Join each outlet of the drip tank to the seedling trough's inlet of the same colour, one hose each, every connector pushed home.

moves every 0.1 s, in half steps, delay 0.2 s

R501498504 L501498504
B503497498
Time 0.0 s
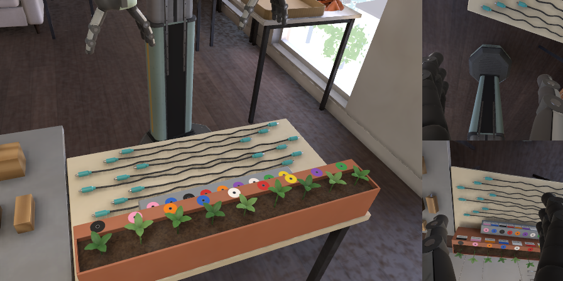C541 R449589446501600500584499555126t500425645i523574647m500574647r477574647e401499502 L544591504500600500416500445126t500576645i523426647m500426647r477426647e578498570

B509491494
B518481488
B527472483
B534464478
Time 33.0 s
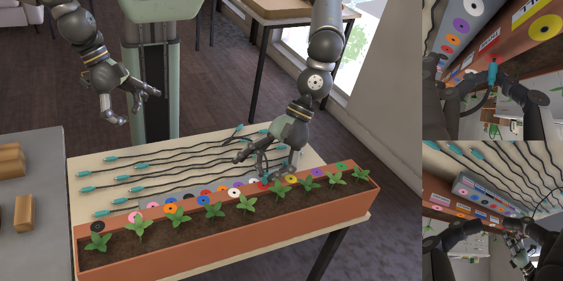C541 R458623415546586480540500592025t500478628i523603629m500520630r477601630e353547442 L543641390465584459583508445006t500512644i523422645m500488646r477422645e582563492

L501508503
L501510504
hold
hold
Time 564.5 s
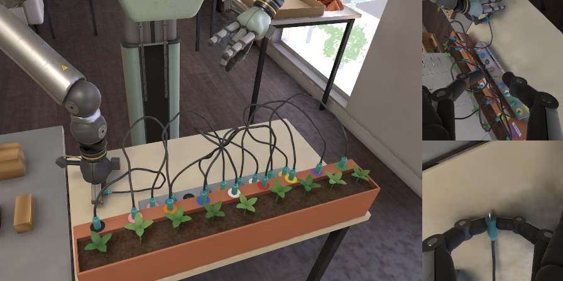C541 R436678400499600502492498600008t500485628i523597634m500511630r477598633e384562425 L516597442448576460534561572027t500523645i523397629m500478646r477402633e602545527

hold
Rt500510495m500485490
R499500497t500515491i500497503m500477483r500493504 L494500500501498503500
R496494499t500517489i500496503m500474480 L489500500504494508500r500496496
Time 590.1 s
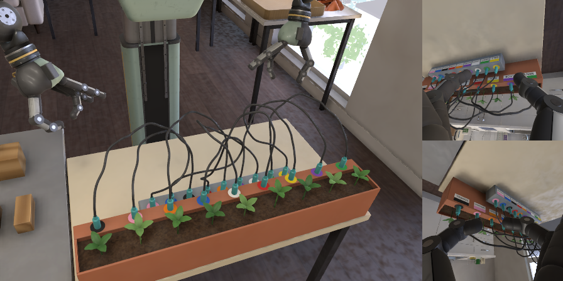C541 R427616398545587481540499592024t500478629i523601631m500520631r477602629e338557458 L561614463491592463600507494059t500540645i523397629m500462647r477397629e604538553

hold
Rt500498500m500502500 Lt500501500m500498500
Rt500495500m500505500 Lt500505500m500495500
Rt500491501m500509500 Lt500508500m500492500
Rt500489501m500511500 Lt500511500m500489500
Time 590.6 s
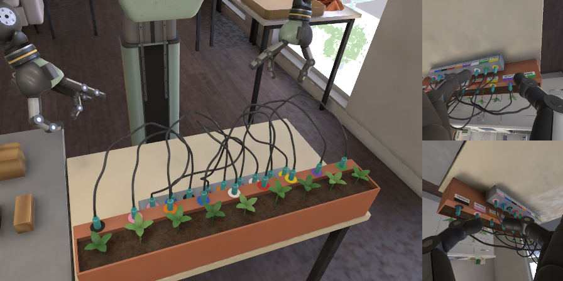C541 R427617398545587481540499592026t500477629i523601631m500521631r477602629e338557458 L561614463492592463600507494060t500540645i523397629m500462647r477397629e604538553

Rt500488505m500512505 Lt500512500m500488500
Rt500488510m500512510 Lt500513500m500488500
Rt500489513m500508512 Lt500513500m500488500
Rt500489511m500511511 Lt500514499m500488499
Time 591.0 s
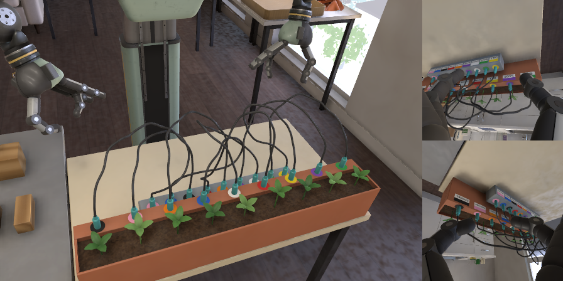C541 R427617398545587481540499592049t500466632i523601631m500533633r477602629e338557458 L561614463492592463600507494083t500551645i523397629m500450647r477397629e604538553

Rt500492507m500508507
hold
Rt500498501 Lt500503500m500498500
hold
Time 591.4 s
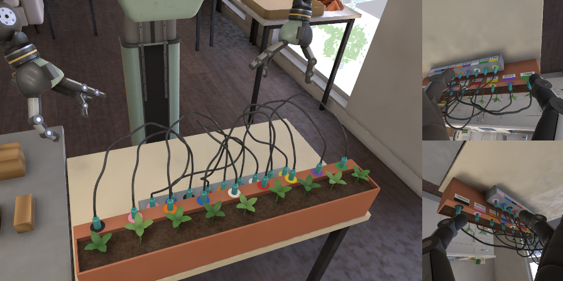C541 R427617398545587481540499592075t500453644i523601631m500546646r477602629e338557458 L561614463492592463600507494109t500564645i523397629m500437646r477397629e604538553

hold
Rt500499500
hold
Rt500499500
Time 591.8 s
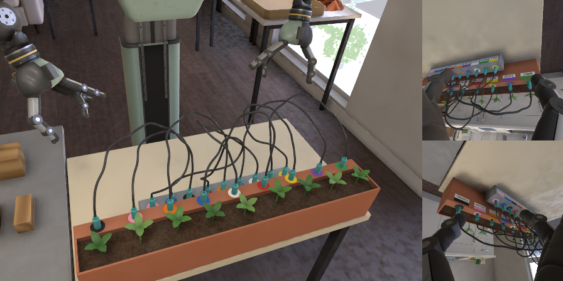C541 R427617398545587481540499592077t500452645i523601631m500547647r477602629e338557458 L561614463492592463600507494112t500566645i523397629m500436646r477397629e604538553

hold
hold
hold
hold
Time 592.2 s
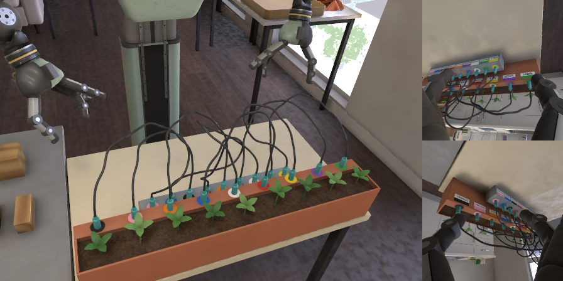C541 R427617398545587481540499592078t500451645i523601631m500547647r477602629e338557458 L561614463492592463600507494112t500566645i523397629m500436646r477397629e604538553

hold
hold
hold
hold
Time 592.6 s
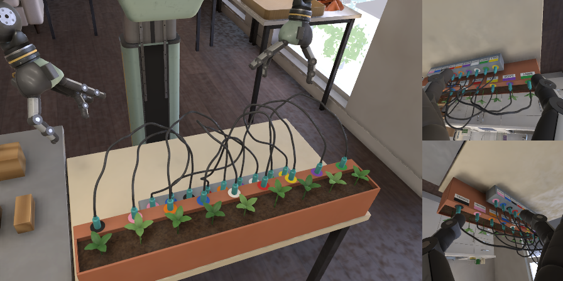C541 R427617398545587481540499592078t500451645i523601631m500547647r477602629e338557458 L561614463492592463600507494112t500566645i523397629m500436646r477397629e604538553

done
